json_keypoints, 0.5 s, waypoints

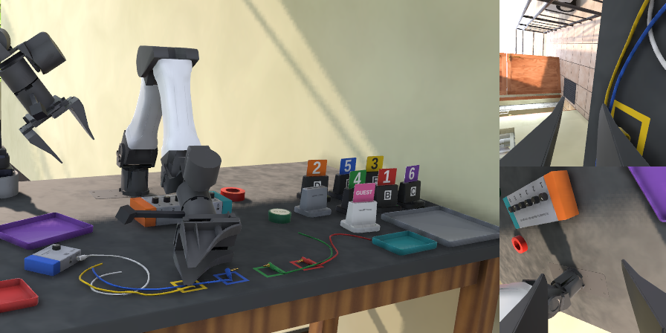R 199 123 144, 5 60 -80, -1 -80 -60, 75. L 616 200 34, 90 -15 -41, -41 6 -91, 36. Camera 1516 -207 434, -85 47 -22, 47 88 8
{"right": {"points": [192.4, 51.7, 240.4, 199.4, 161.3, 172.8, 198.4, 85.6, 116.1]}, "left": {"points": [508.4, 217.9, 83.5, 604.8, 202.0, 8.5, 627.7, 198.7, 59.4]}}

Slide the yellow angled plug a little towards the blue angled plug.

{"right": {"points": [191.9, 51.9, 240.6, 200.4, 161.5, 173.1, 198.2, 85.9, 116.3]}, "left": {"points": [508.9, 218.1, 76.0, 608.2, 202.0, 4.9, 629.1, 198.8, 56.7]}}
